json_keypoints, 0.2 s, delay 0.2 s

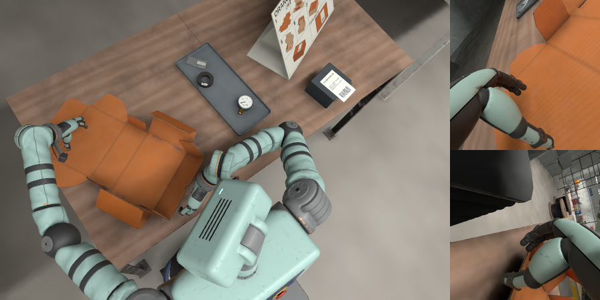R 301 -16 59, 28 18 -94, -48 87 2, 48, tips 13 9 105, 18 70 105, 4 70 106. L 686 169 43, 0 -1 -100, -47 88 0, 78, tips 13 6 104, 18 -84 105, 4 -85 105. Base. Camera 119 131 1179, 22 -29 -93, -57 -81 12
{"right": {"points": [267.4, -37.8, 172.5, 317.8, -45.5, 58.7, 285.0, 13.8, 60.3], "thumb": [12.9, 9.3, 104.7], "index": [17.9, 69.8, 105.5], "middle": [3.7, 69.5, 105.5]}, "left": {"points": [686.0, 169.9, 163.3, 662.4, 212.2, 43.1, 708.6, 126.3, 43.4], "thumb": [12.8, 5.7, 104.3], "index": [17.6, -84.2, 105.4], "middle": [3.5, -84.7, 105.4]}, "base": [0.0, 0.0, 0.000]}

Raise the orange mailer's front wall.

{"right": {"points": [262.3, -29.4, 169.8, 312.9, -35.9, 56.0, 280.0, 23.7, 58.3], "thumb": [13.0, 9.0, 104.7], "index": [17.8, 70.4, 105.5], "middle": [3.7, 69.2, 105.5]}, "left": {"points": [685.8, 169.6, 163.3, 662.2, 212.1, 43.1, 708.6, 125.8, 43.4], "thumb": [12.7, 5.6, 104.5], "index": [17.6, -84.3, 105.4], "middle": [3.5, -84.5, 105.4]}, "base": [0.1, -0.1, 0.000]}
